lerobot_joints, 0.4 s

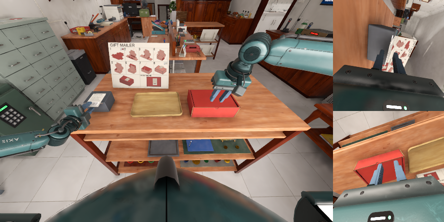R joints 110 53 -103 109 95 -78 57, 475 -213 183, 21 9 -97, 1 100 9, 31. L joints 81 78 -121 108 -43 -41 42, 537 402 79, 98 0 -21, 21 0 98, 25. Torso joints 370. Base. Head 0 46. Camera 110 0 479, 70 0 -71, 0 -100 0
{"right_j1.pos": 109.7, "right_j2.pos": 52.9, "right_j3.pos": -103.4, "right_j4.pos": 109.3, "right_j5.pos": 94.7, "right_j6.pos": -77.6, "right_j7.pos": 57.2, "right_grip.pos": 28, "left_j1.pos": 81.5, "left_j2.pos": 77.9, "left_j3.pos": -120.7, "left_j4.pos": 108.5, "left_j5.pos": -43.3, "left_j6.pos": -40.8, "left_j7.pos": 42.3, "left_grip.pos": 22, "t1.pos": 369.8, "forward.pos": 0.0, "left.pos": 0.0, "turn_left.pos": 0.0, "pan.pos": 0.0, "tilt.pos": 45.6}

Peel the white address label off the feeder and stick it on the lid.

{"right_j1.pos": 109.7, "right_j2.pos": 52.8, "right_j3.pos": -103.4, "right_j4.pos": 109.2, "right_j5.pos": 94.7, "right_j6.pos": -77.5, "right_j7.pos": 57.1, "right_grip.pos": 28, "left_j1.pos": 81.4, "left_j2.pos": 77.8, "left_j3.pos": -120.7, "left_j4.pos": 108.3, "left_j5.pos": -43.4, "left_j6.pos": -40.8, "left_j7.pos": 42.5, "left_grip.pos": 0, "t1.pos": 369.7, "forward.pos": 0.1, "left.pos": -0.2, "turn_left.pos": 0.0, "pan.pos": 0.0, "tilt.pos": 45.5}
